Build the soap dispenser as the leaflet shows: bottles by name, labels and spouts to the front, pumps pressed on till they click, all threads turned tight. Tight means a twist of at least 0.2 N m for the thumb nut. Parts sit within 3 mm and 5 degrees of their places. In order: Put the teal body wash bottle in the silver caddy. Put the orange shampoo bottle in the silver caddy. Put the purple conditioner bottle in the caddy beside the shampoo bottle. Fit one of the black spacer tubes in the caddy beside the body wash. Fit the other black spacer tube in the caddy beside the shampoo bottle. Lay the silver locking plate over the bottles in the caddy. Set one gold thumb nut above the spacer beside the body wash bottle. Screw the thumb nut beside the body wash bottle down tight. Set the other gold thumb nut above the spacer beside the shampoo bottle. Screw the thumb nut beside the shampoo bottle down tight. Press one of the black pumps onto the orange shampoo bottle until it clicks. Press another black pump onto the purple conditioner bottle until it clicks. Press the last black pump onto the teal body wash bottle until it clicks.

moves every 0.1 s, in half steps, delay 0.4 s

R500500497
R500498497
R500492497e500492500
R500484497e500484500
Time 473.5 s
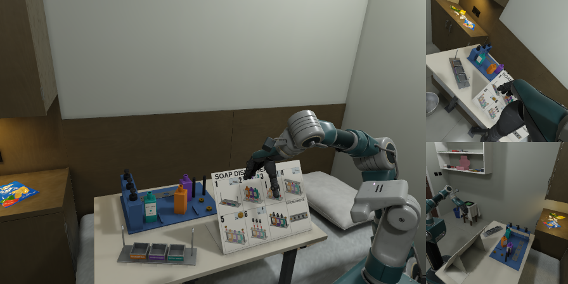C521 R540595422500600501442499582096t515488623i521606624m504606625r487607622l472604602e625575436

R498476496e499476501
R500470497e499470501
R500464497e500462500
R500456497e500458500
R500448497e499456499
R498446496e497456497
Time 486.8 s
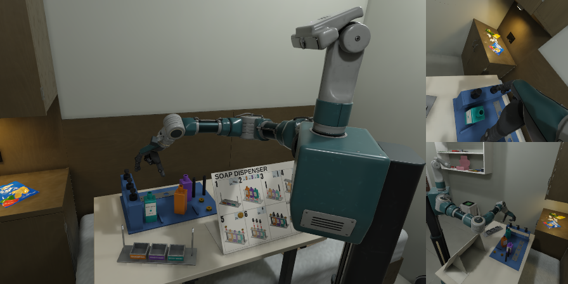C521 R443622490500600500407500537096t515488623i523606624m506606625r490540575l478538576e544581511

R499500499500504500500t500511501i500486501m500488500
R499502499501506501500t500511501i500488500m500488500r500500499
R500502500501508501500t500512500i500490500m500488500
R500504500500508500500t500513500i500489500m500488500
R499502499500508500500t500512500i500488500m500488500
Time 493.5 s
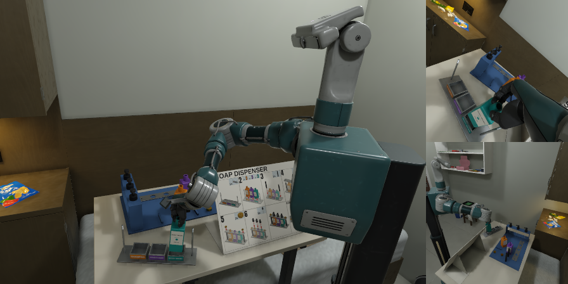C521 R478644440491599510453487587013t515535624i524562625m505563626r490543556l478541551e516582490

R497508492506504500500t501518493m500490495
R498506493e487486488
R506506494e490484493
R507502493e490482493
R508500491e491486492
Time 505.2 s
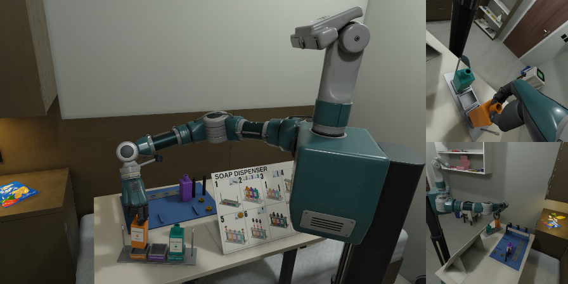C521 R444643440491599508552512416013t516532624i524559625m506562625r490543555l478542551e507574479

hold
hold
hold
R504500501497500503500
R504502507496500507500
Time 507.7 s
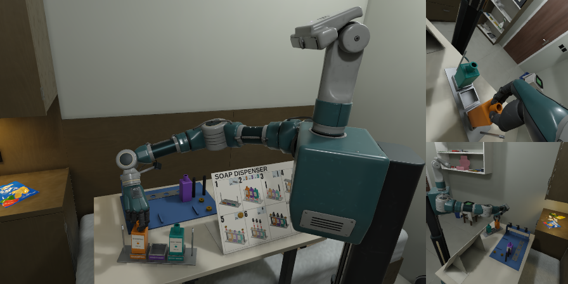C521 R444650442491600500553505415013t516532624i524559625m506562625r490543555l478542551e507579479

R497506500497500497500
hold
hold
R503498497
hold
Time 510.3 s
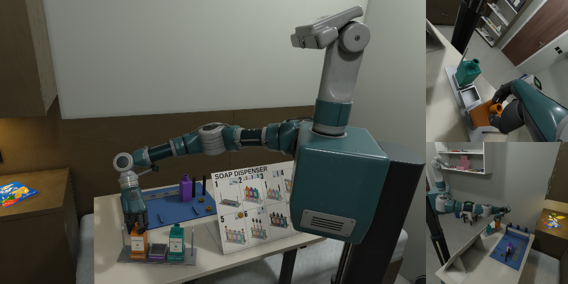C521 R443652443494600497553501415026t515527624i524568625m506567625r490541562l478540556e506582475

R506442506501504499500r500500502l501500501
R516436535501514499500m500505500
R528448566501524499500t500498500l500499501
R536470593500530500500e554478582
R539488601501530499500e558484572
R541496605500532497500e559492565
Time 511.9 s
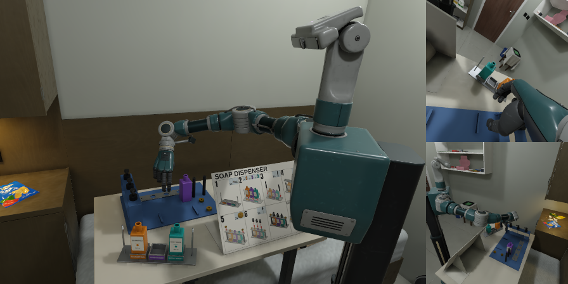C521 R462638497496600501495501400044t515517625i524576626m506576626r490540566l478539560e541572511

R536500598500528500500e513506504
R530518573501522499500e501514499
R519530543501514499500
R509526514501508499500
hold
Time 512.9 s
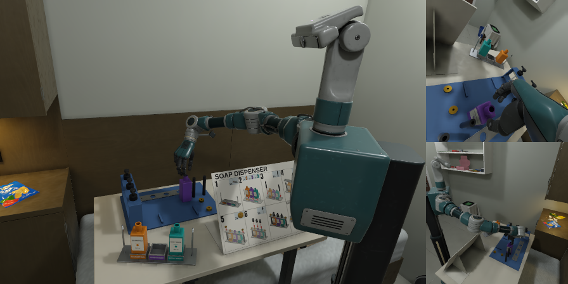C521 R475643533499600501458500409044t515517625i524576626m506576626r490540566l478539560e549574515

R501532496t500507500i500494500m500494500
R501540496i500494500
R500536494501500501500t500506500i500494500m500494500
R501524496t500505500i500494500m500494500
Rt500505500i500494500m500494500
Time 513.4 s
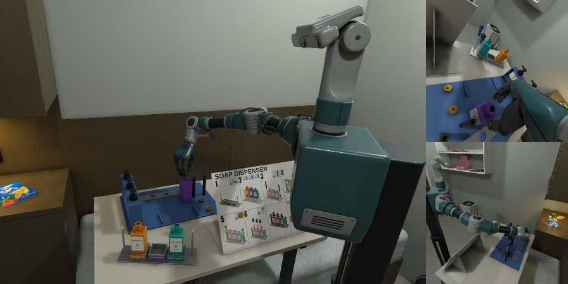C521 R475646533498600501458500409037t515521625i524572626m506573626r490540566l478539560e549576515

Rt500505500i500494500m500494500
Rt500505500i500494500m500494500
Rt500505500i500493500m500494500
Ri500498499m500499499
Rt501508497i499496498m500497498r500500499l500500499
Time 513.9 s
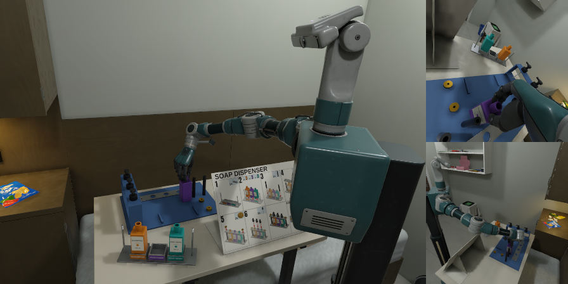C521 R475651533497600501458500409020t515529625i524564626m506564626r490540566l478539560e547579513

Rt502515495i498493497m500494497r500500497l501500497
Rt502520493i498490497m499490496
Rt502518494r500500497l501501497
Ri498489497r500500497l501501497
Rt502518494
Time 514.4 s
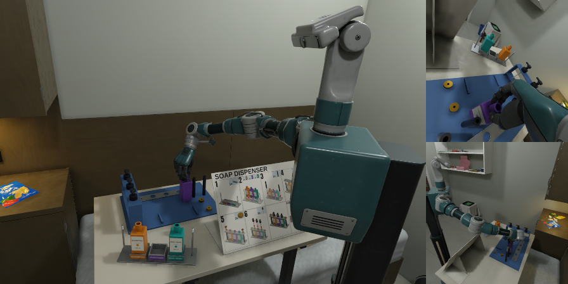C521 R475651534497600502458500409014t515532624i524561626m506561625r490540565l479539559e547579513

Rr500500497l500500498
Rl500500498
R503496494r500501497l500500498
hold
Rl500501498
Rr499501498
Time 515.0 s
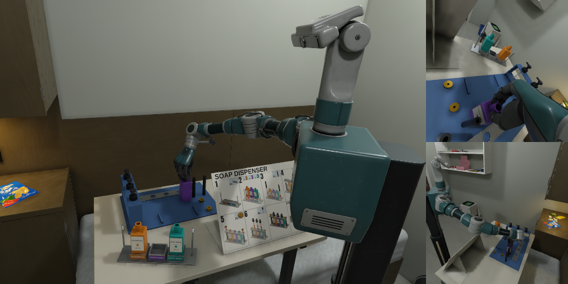C521 R475651533497600501458500409013t515532624i524560626m506560625r490540560l479540554e547579513

R503490497
R503474497500502500500
R500460480500510500500t501518494r500502499l500501500
R495452451499524501500e551466524
R491452422499538501500
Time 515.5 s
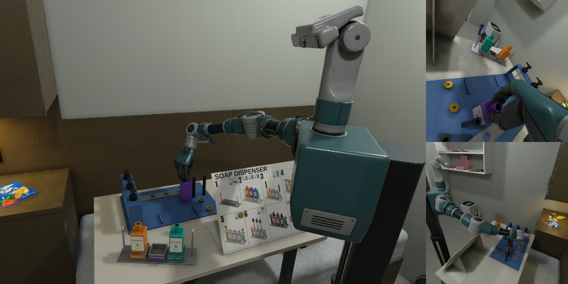C521 R475651533497600502458500409013t515532624i524560626m506560625r490542556l479541551e548578514

R489456404497546503500
R488460394497550503500
R486462393497554503500
R486464398497554503500
R489466407497550503500e521472504
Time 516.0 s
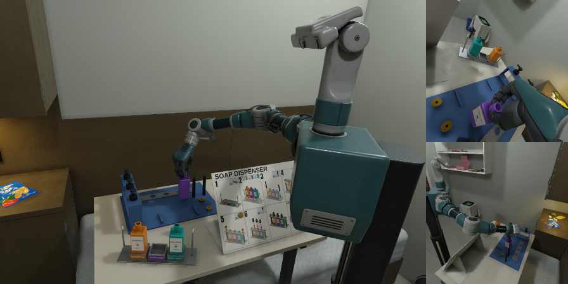C521 R473641520497600501438499422013t515532624i524560626m506560625r490543556l478542551e562571519

R491470414496548502500e509472503
R490472418497546503500e497476500
R491474420497544503500e490488499
R491472420497544503500e482498499
R490472418497548503500e467504496
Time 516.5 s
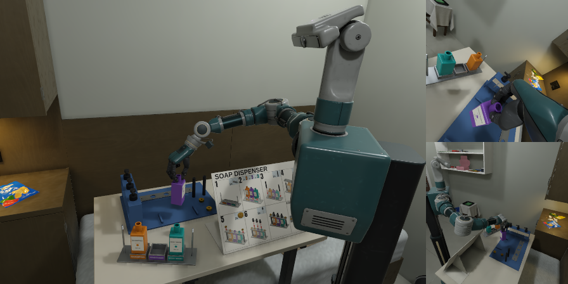C521 R470633496495600501410496456013t515532624i524560626m506560625r490543556l478542551e570564521

R488470414499552504500e447502491
R485468406502556504500e423500485
R484464399502560504500e398500474
R483466393500560506500e377496458
R485476391502560504500
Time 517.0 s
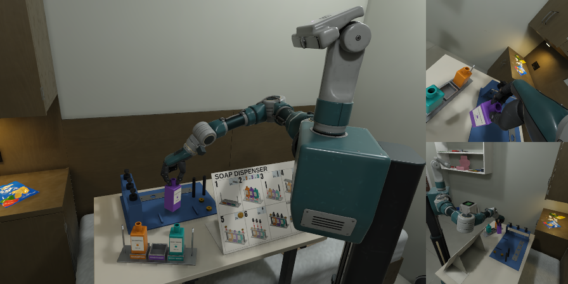C521 R467627476493600500400493495013t515532624i524560626m506560625r490543556l478542551e563563520

R486502398501558501500
R488532405501556501500
R491566428501554501500e393550409
R495588453503552503500e422562420
R498590479503542503500e453562442
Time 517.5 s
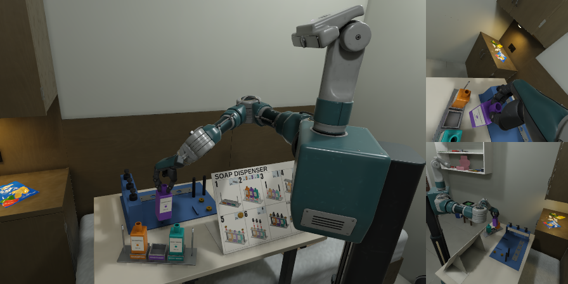C521 R463621450490599505411489544013t515532624i524560626m506560625r490543556l478542551e532563507

R501578493501532501500e476556461
R503550497501518501500e488532478
R503520497e496514490
hold
R501496499500500500500
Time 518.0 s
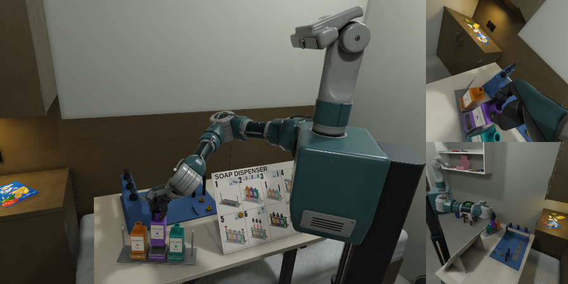C521 R461641440491599509436488575013t515532624i524560626m506560625r490543556l478542551e515578490

R501498499
hold
hold
hold
Rt501518494i498489496m500492497
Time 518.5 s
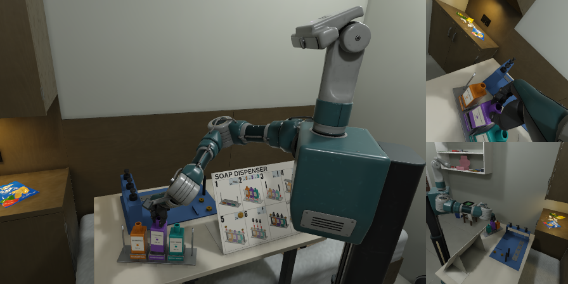C521 R461644440491599510438487577013t514532624i524560626m506560625r490543556l478542551e514579488

hold
R500498497
hold
hold
R501498499
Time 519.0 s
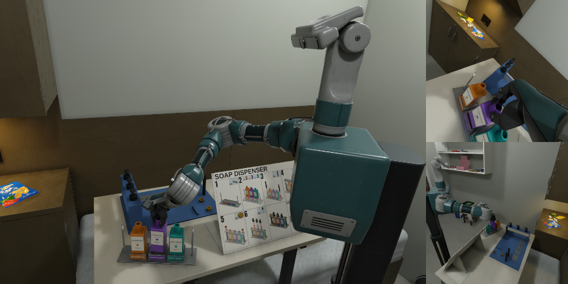C521 R461644440491599510438487577013t514532624i523560626m506561626r490543556l478542551e514579488

hold
hold
R501500499501498501500
R503502500503496506500
R503506500503496506500
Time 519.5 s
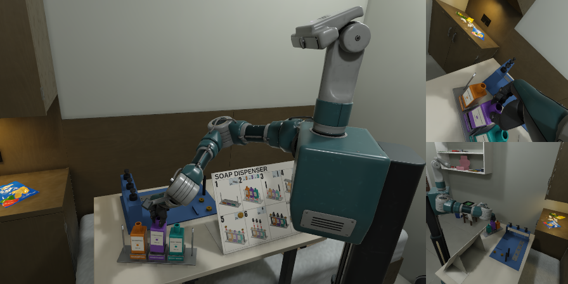C521 R461644440491599510438487577013t514532624i523560626m506561626r490543556l478542551e514579488

R503506497503498503500
R506504494
R507502490
R510500490
R508498491
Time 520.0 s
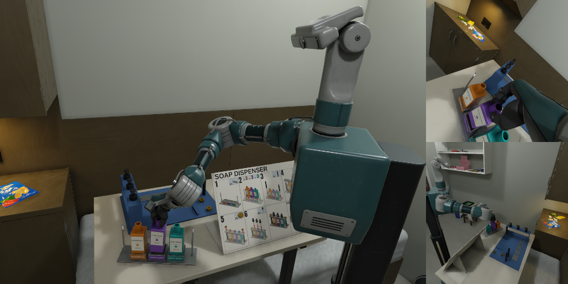C521 R461645441489599511437484576013t514532624i523560626m506561626r490543556l478542551e515580489

R507502493
R504506496
R500510500499500499500
R496508502497500497500
R493506504496500496500
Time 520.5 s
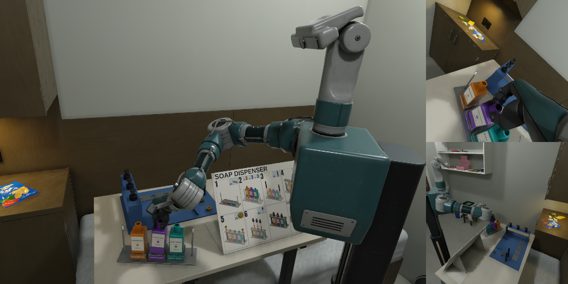C521 R462646439489599511437484576013t514532624i523560626m506561626r490543556l478542551e514581488

R494504506496500496500
R494506506494500494500
R496506504
R496508502496500496500
R496508502496500496500
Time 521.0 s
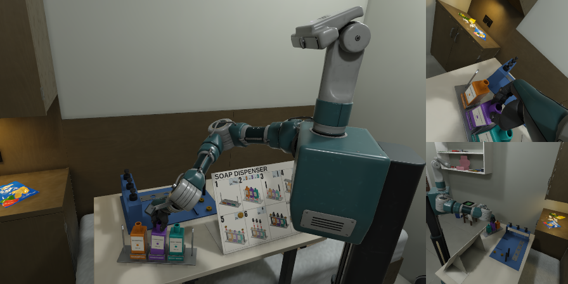C521 R461648440491599509436488576013t514532624i523560626m506561626r490543556l478542551e515582489

R496508502496500496500
R496506504497500497500
R497506503497500497500t503518494e503494506
R497506503497500497500
hold
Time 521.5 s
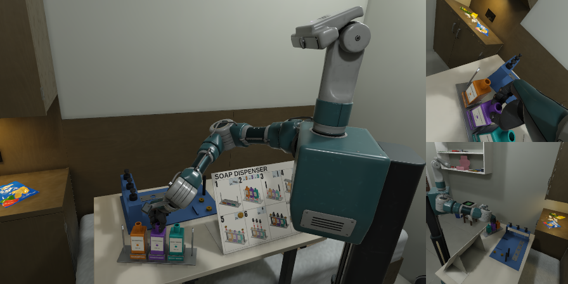C521 R460651441495600505436493577013t514532624i523560626m506561626r490543556l478542551e516583490

hold
R501498499
hold
hold
hold
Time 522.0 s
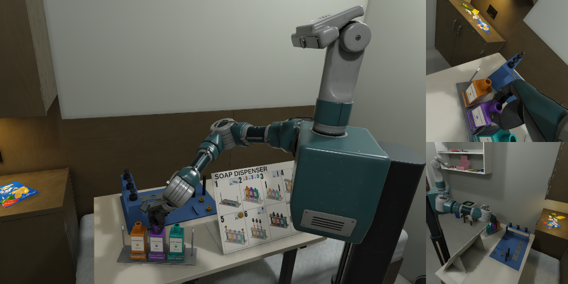C521 R459652442497600503436496577013t514532624i523560626m506561626r490543556l478542551e517582490

hold
R500500497t501509498i499494498m500496498
Rt500501500i500499500m500499500
Rt500499500i500501500m500501500
Rt500499500i500502500m500502500
Rt500498500i500502500m500502500
R503500497t500498500i500503500m500503500
Rt501494500i500507500m500506500r500498504l501498502
Rt501495499i500506499r500499503l501497503
Ri500503499m500503499r500498507l500498505
Rt501499500r500500504
Rt501501500r500500504l501500503
Rm501500500r500500502l501500502
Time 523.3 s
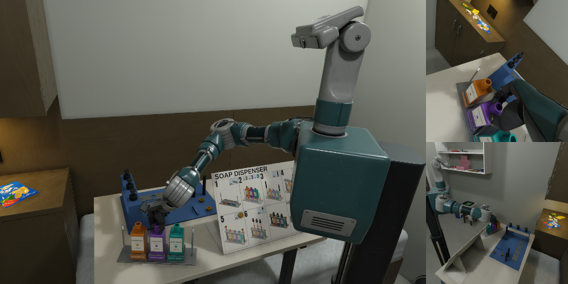C521 R459652442497600503436496577025t514526625i524566626m506567626r490542558l478540552e517582490

Rr500500502
Rt500501500l500500502
Rr500499501
R500486497t500495500i500505500m500505500r500499501
R501462499r500499501
R506452517500502500500
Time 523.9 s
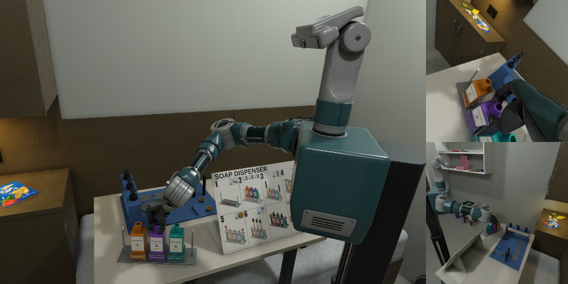C521 R459652442497600503436496577027t515526624i524568625m507568625r490541564l479539559e517582490

R517460549500506500500r500500501
R523476580500510500500e551474557
R528490596499512499500e561480558
R529498600500512497500e566482558
R528500598501512499500e568490551
R526500600500514500500e569488547
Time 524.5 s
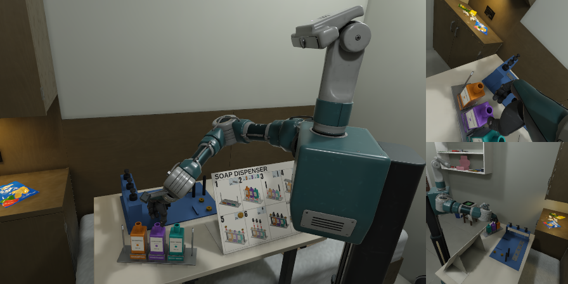C521 R461644449497600503438496578037t515521624i524573625m507573625r490540566l479539559e522577498

R526502600500514500500e572490544
R528500601500514500500e567486537
R529500600500514500500
R528498601499514499500
R528500601499514499500
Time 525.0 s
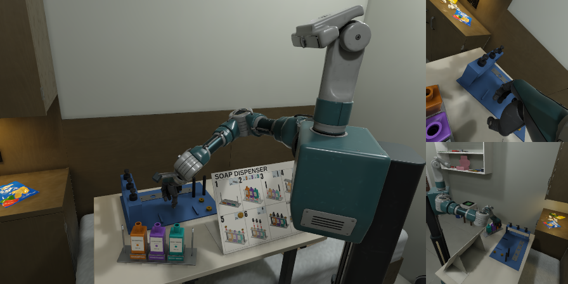C521 R467644475498600502447497585037t515521624i524573625m507573625r490540566l479539559e540574511

R528500601501514499500
R529500600501514499500e550490514
R528498598500514500500e548486513
R526498600500514500500e545492510
R528500601500512500500e540494508
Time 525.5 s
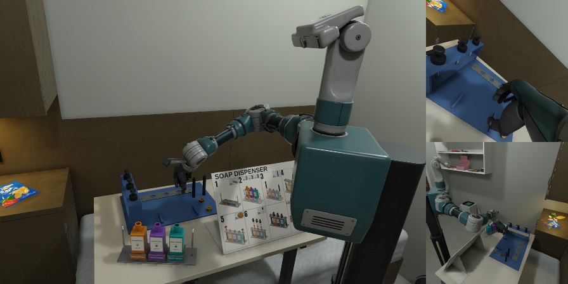C521 R474644502499600501458499591037t515521624i524573625m507573625r490540566l479539559e556571518

R528500601500512500500
R525508584500510500500
R515526553500508500500
R508532524
R503520506
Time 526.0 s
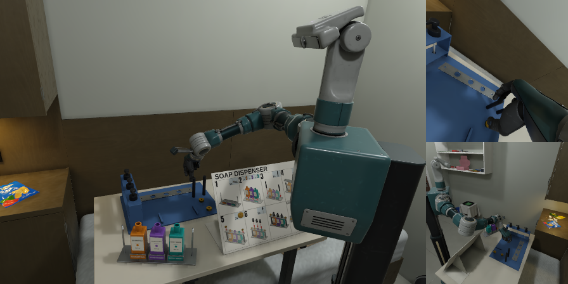C521 R481644528500600501469499595037t515521624i524573625m507573625r490540566l479539559e568569520

hold
hold
hold
hold
R501514499t500502500i500498500m500498500
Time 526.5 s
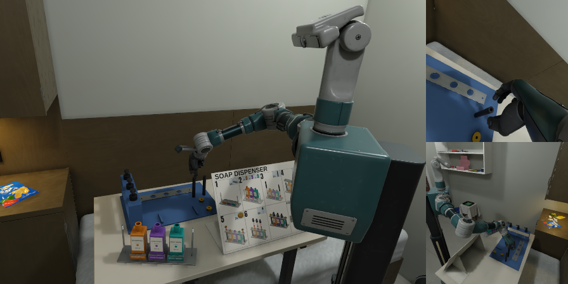C521 R484649539500600500473500596037t515521624i524573625m507573625r490540566l479539559e568570520

R500528497501500501500t500504500i500496500m500495500
R501536496t500504500
R503532497t500504500i500496500m500495500
R503522497t500503500i500496500m500495500
Rt500503500i500496500m500495500
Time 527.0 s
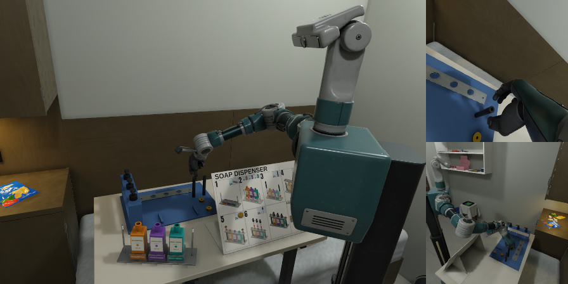C521 R484652539500600501473499596034t515522624i524571625m507571625r490540566l479539559e568571520

R500500497t500503500i500496500m500495500
Rt500503500i500496500m500495500
Rt500503500i500496500m500495500
Rt500504500i500496500m500495500
Ri500496500m500495500
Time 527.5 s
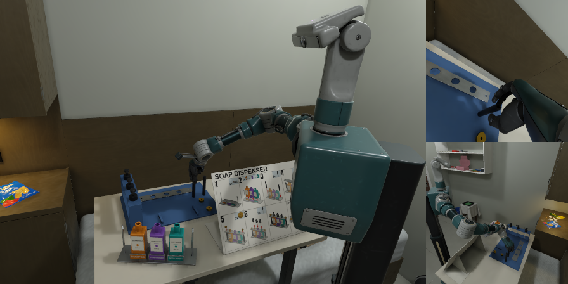C521 R484657539500600501473499596022t515527624i524565625m507563625r490540566l479539559e566573520

Rt499504500i500496500m500495500
Rt499499500i500496500m499500500
Ri500495500
Rt500499500i500495500m500501499
Ri500495500
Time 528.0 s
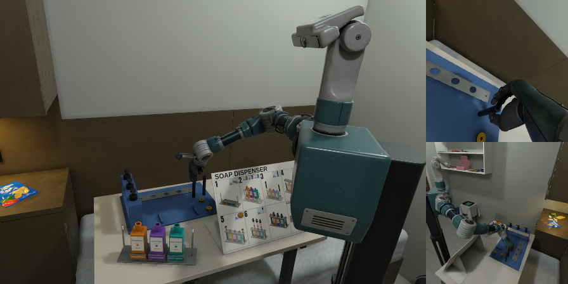C521 R484657539500600501473499596012t515531624i524558625m507557626r490540566l479539559e566573520

Rt500504499i500499499m500498499
Rt501509498i499498498m500496498r500500498l500500499
Rr500500497l501500497
Rt501508498i499497499m500496499
Rt500509498i499495499m499495499r500500497l501501497
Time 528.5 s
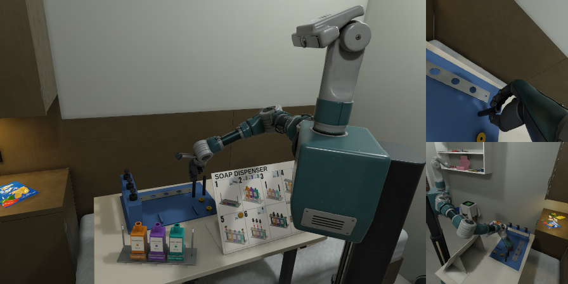C521 R484657539500600501473499596011t515530624i524553626m506558625r490540566l479539559e566573520

Rt500510497i499494498m499494498r500500497l501500497
Rl500500498
R501496499t501511497m500493497r500500497l500500498
R503482497l500500498
R501460496
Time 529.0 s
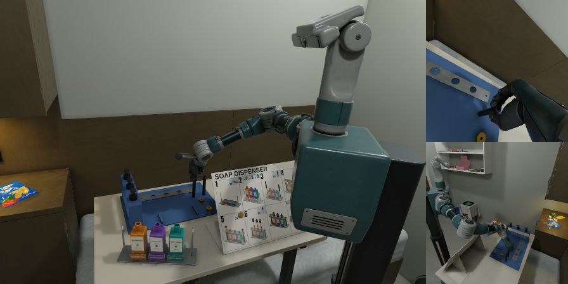C521 R484657539500600501473499596008t515532624i524553625m506556625r490540562l479540555e566573520

R500432489r500501498l500501498
R498416479e510470504
R495428445
R488450411t500513496m500492496r499501499l500501499
R485468389t500515495i498494498r499501499
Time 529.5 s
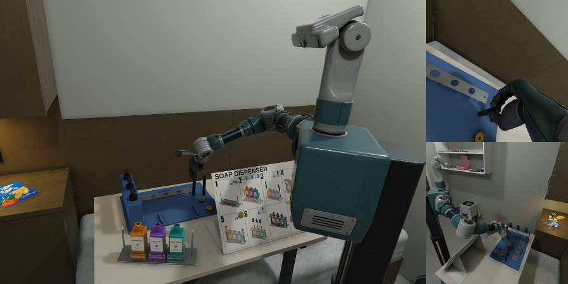C521 R484650538499600501473499596007t516533624i524553625m506556625r490540558l479540552e569571520

R482474386t500516495m499491496
R488476386r500501499l500501500e449500490
R490476386e443494487
R493474386m500490495r500501499
R499476385
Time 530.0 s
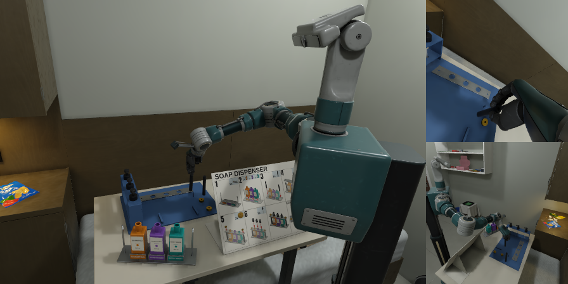C521 R481637517499600501473499596006t516533624i523552625m506556625r490542557l478541551e564568520

R504476385
R510474385e436498475
R516474385
R520476386e431486468
R524478388t499515495
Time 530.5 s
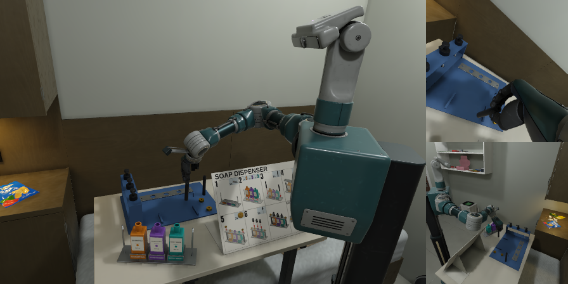C521 R479632489499600501473499596006t516534624i523552625m506556625r490543556l478542551e549568515

R527476388
R530476388499498499500
R529478392
R524496415
R517514442
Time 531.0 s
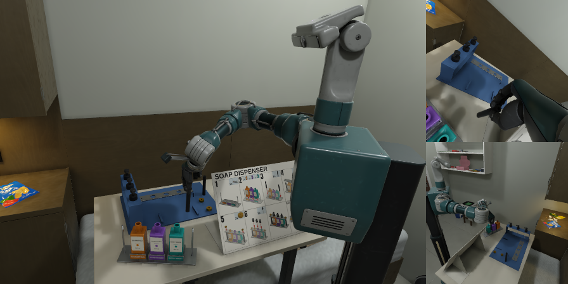C521 R484626460499600501473499596006t516534624i523552625m506556625r490543556l478542551e531567506

R509518470
R505508489
hold
Rt498515495i499496498m499489494
R500498497
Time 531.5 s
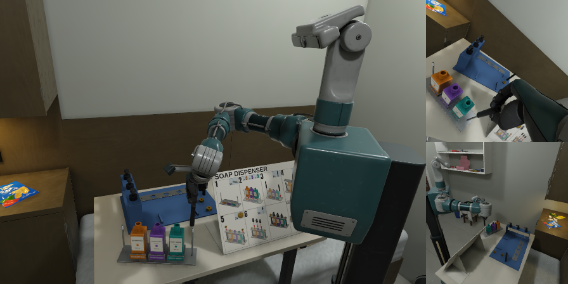C521 R489626442500600501472499596006t515534624i523552625m506556625r490543556l478542551e517567494

hold
Rt498512496i500497499m500490495
Rt498509497i500498500m500491496
Ri500499500
Rt498510497
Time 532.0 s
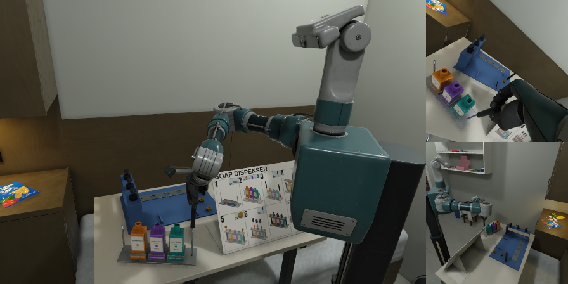C521 R489626442500600500472500596006t515534624i523552624m506556625r490543556l478542551e517566494

hold
hold
hold
Re499482499
R503500500
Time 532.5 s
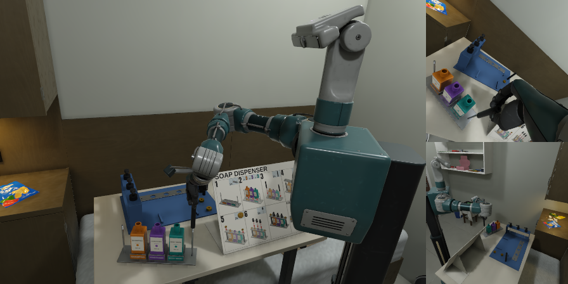C521 R489626442500600500472500596007t515533624i524552625m507557625r490543556l478542551e517566494

R500500503e500478503
R502502504e504480504
R500502506e499478501
R501506501e501482501
R501506499e498486496
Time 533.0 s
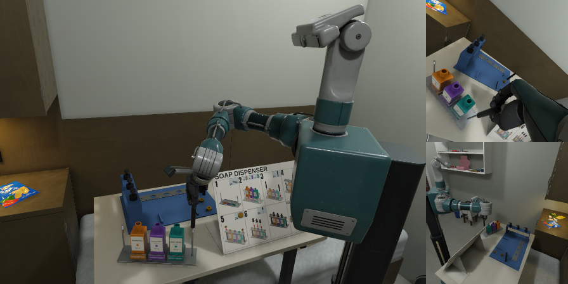C521 R490626442500600500472500596007t515533624i524552625m507557625r490543556l478542551e517563494

R501508496e497490494
R501508499m499490495e498488496
R501510499e497484494
R501508499e497484494
hold
